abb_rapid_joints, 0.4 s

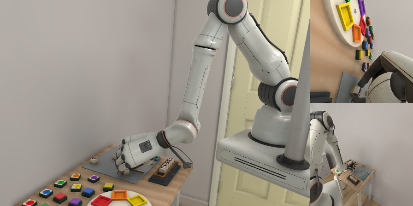R joints -55 35 136 36 -56 -48, 445 373 831, 69 -14 -71, 20 98 0, 11, tips 21 43 177, 22 91 178, 9 61 105, -14 57 94, -31 56 85. Torso joints 577. Base. Camera -256 968 1326, 67 -70 -24, -71 -70 6
MoveAbsJ [-54.5,35.5,136.0,36.2,-55.6,-47.9], vmax, fine, tool0;
g_MoveTo 11.3;
Set_thumb [21.4,43.5,176.7];
Set_index [21.9,90.9,178.3];
Set_middle [9.1,61.3,105.1];
Set_ring [-13.9,57.2,93.7];
Set_little [-30.6,55.6,84.5];
Set_torso [577.5];
Set_base [0.0,0.0,0.0];

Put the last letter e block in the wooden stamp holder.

g_MoveTo 0.0;
Set_thumb [21.5,51.4,176.8];
Set_index [23.1,82.0,178.5];
Set_middle [9.0,61.4,105.5];
Set_ring [-14.0,57.1,93.8];
Set_little [-30.3,55.6,84.7];
Set_base [0.0,0.2,0.0];
